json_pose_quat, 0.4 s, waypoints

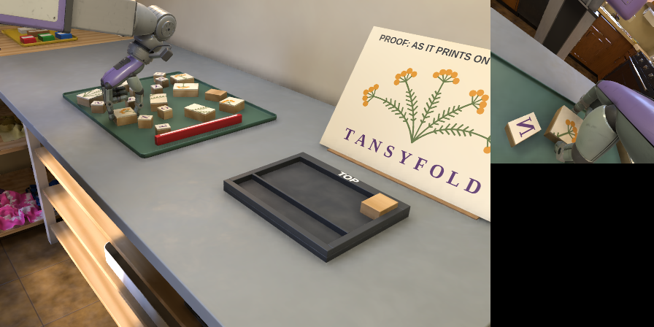R 516 150 27, 0 0 -100, -99 14 0, 25, tips 15 15 122, 15 75 123, 7 35 84, -8 31 75, -18 32 68. Base. Camera 99 -868 443, 55 70 -46, 79 -61 2
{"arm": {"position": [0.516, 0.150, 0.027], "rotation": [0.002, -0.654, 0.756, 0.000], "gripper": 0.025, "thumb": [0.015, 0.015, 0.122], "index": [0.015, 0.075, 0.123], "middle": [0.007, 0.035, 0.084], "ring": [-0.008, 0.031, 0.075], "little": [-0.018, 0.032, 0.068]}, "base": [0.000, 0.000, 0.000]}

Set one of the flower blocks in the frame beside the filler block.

{"arm": {"position": [0.517, 0.150, 0.033], "gripper": 0.008, "thumb": [0.016, 0.030, 0.119], "index": [0.016, 0.062, 0.121], "middle": [0.007, 0.033, 0.077], "ring": [-0.008, 0.029, 0.070], "little": [-0.016, 0.031, 0.061]}}
